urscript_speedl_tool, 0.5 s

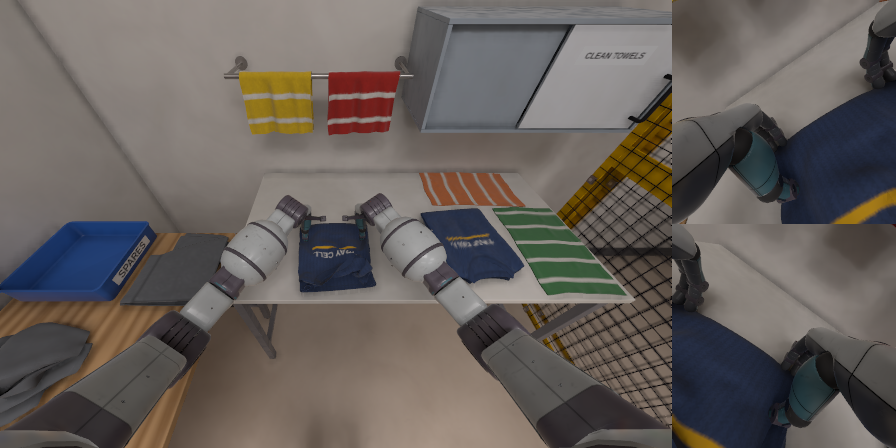R 103 738 683, 0 100 2, -3 -2 100, 64, tips 22 17 153, 30 101 154, 6 101 154. L -124 737 676, 0 100 2, 4 2 -100, 63, tips 22 -17 154, 30 -101 155, 6 -101 154. Base. Head 0 46. Camera 764, 0 72 69, 100 0 0

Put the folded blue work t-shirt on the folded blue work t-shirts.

speedl(in_tool([0.000, 0.000, 0.000, 0.00, 0.00, 0.00]), a=5) # right
rq_move(134) # right
set_thumb([0.001, 0.011, 0.000]) # right
set_index([0.000, -0.010, 0.000]) # right
set_middle([0.000, -0.011, -0.002]) # right
speedl(in_tool([0.000, 0.000, 0.000, 0.00, 0.00, 0.00]), a=5) # left
rq_move(133) # left
set_thumb([0.000, -0.010, -0.001]) # left
set_index([0.000, 0.011, 0.000]) # left
set_middle([0.000, 0.012, -0.001]) # left
set_base([0.000, 0.000, 0.000])
set_head([0.00, 0.00])
